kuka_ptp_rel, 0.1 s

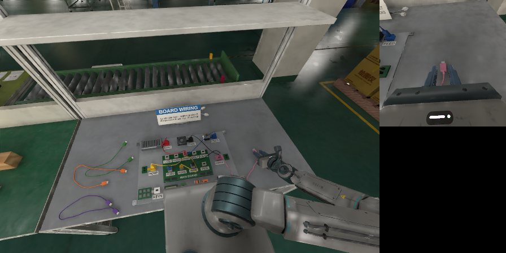R joints 118 74 45 129 121 10 -43, 324 -321 33, 79 3 -61, 4 -100 0, 27. Torso joints 597. Base. Camera -3 138 801, 60 -10 -79, -16 -99 0

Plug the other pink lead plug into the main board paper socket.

PTP_REL {A1 -0.98, A2 0.87, A3 -0.84, A4 -0.90, A5 0.02, A6 0.64, A7 -0.31}
SET_torso({t1 3.8})
